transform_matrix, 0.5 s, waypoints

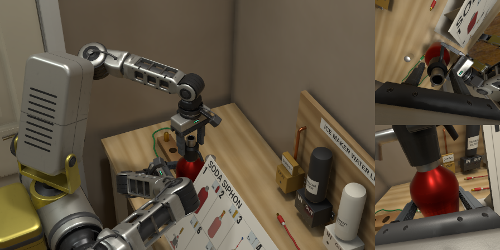R 478 128 127, 97 -6 -24, -6 -100 0, 92. L 477 127 247, 0 0 -100, -98 -22 0, 62. Base. Camera -150 -1076 1450, 35 69 -64, 89 -46 -1
right matrix: 0.239 -0.064 0.969 0.478 -0.015 -0.998 -0.062 0.128 0.971 0.001 -0.239 0.127; gripper: 0.092
left matrix: 0.220 -0.976 0.001 0.477 -0.976 -0.220 -0.001 0.127 0.002 0.000 -1.000 0.247; gripper: 0.062
base: 0.000 0.000 0.000

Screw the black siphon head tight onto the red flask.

right matrix: 0.239 -0.063 0.969 0.478 -0.015 -0.998 -0.062 0.128 0.971 0.000 -0.240 0.127; gripper: 0.081
left matrix: 0.221 -0.975 0.001 0.477 -0.975 -0.221 -0.001 0.127 0.002 0.000 -1.000 0.245; gripper: 0.039
